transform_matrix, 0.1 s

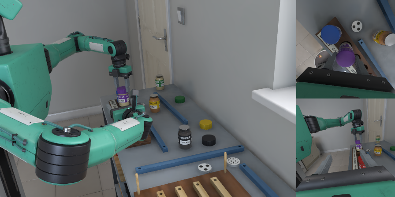R 445 19 200, -37 93 -1, 93 37 -1, 84. L 416 378 133, 0 0 -100, 85 -53 0, 52. Base. Camera 585 -1003 639, -3 92 -38, 100 0 -9
right matrix: 0.003 0.929 -0.370 0.445 0.012 0.370 0.929 0.019 1.000 -0.007 -0.010 0.200; gripper: 0.084
left matrix: 0.526 0.851 0.001 0.416 0.851 -0.526 0.003 0.378 0.003 0.000 -1.000 0.133; gripper: 0.052
base: 0.000 0.000 0.000

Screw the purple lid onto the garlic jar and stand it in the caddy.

right matrix: 0.002 0.929 -0.370 0.445 0.011 0.370 0.929 0.019 1.000 -0.006 -0.010 0.201
left matrix: 0.526 0.851 0.008 0.417 0.851 -0.526 0.007 0.378 0.010 0.003 -1.000 0.128; gripper: 0.043
